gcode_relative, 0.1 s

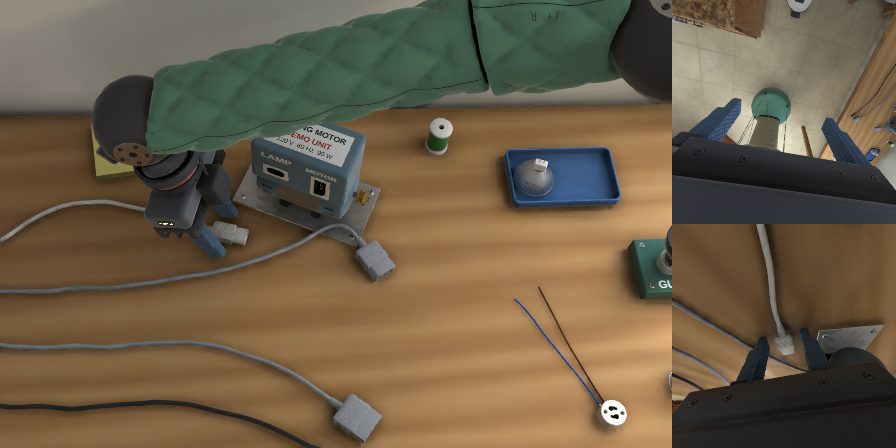R 566 -821 15, -33 9 -94, -27 -96 0, 43. L 641 -32 562, 0 0 -100, 0 -100 0, 110. Camera 524 -327 954, -9 -46 -88, -100 7 6

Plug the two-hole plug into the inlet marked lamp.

T1 G91 G1 X0.0 Y0.0 Z0.0 A0.0 B0.0 C0.0 S2.7
